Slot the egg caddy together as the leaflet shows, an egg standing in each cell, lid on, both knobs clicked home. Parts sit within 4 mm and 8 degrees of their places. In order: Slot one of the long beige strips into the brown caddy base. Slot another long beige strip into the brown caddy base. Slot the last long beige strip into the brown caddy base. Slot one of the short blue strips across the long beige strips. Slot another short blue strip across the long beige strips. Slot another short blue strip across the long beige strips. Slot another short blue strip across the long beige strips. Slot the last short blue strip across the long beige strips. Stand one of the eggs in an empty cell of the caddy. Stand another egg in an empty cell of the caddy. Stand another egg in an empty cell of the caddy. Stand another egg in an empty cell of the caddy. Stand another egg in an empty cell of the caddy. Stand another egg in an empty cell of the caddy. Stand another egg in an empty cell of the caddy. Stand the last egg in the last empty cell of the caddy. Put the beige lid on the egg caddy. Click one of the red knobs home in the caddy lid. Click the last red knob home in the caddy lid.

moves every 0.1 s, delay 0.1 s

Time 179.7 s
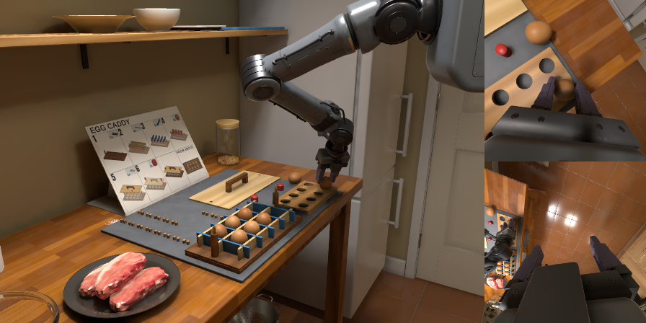C517 R659527589500600500600500494094e710417542 L570622597489588547598501521039e512527529

L500474499
L494464494
L489462486
L480471475499500500500
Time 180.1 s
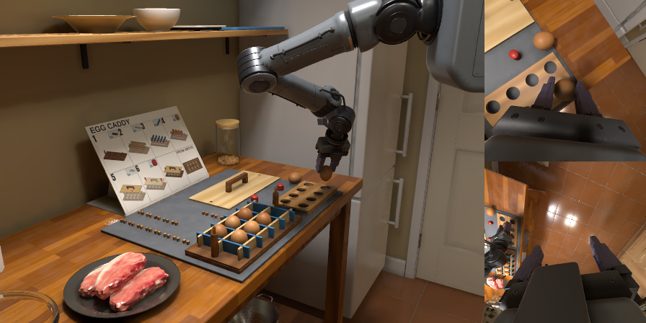C517 R659527589500600500600500494094e710417542 L569609595490588547598500521040e510523529

L474483465
L470493459
L470497459
L469498460
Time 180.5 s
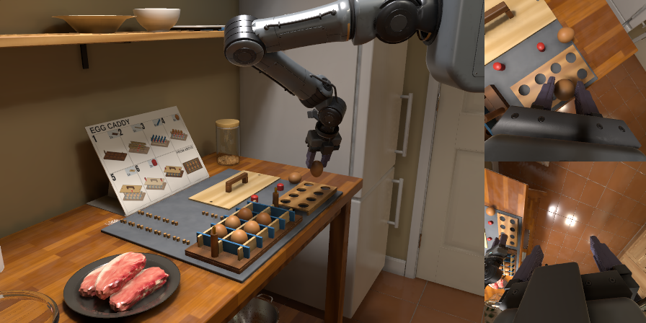C517 R659527589500600500600500494094e710417542 L558603579490588546598501521040e502504519

L469497460
L469497460
L469497460
L469497460
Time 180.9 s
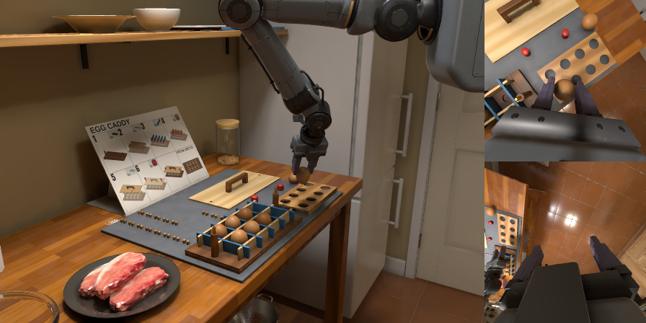C517 R659527589500600500600500494094e710417542 L542602559490588546598501521040e501479511

L469497460
L470498461
L472499463
L475503468e501497496
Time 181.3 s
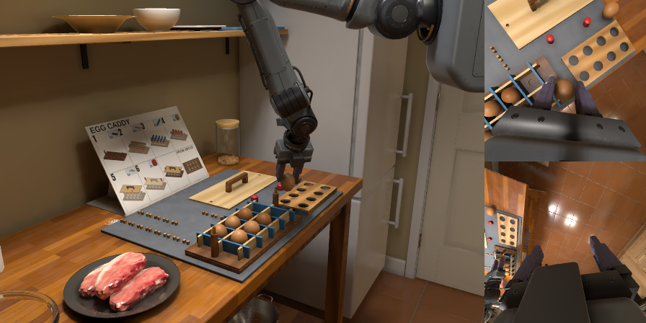C517 R659527589500600500600500494094e710417542 L529601542490588546598500521040e503471511

L479508473
L485514480
L491518487
L496518495
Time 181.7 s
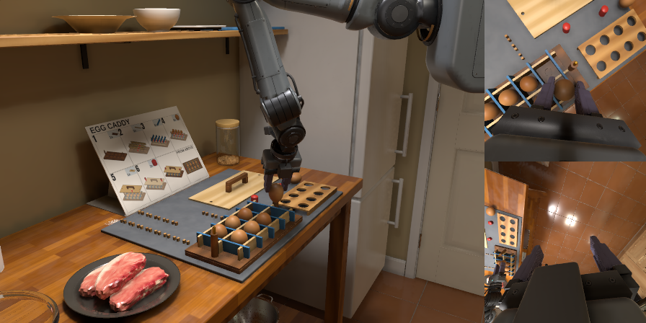C517 R659527589500600500600500494094e710417542 L523605533490588546598500521040e502473510

L498514499
L500507500
hold
hold
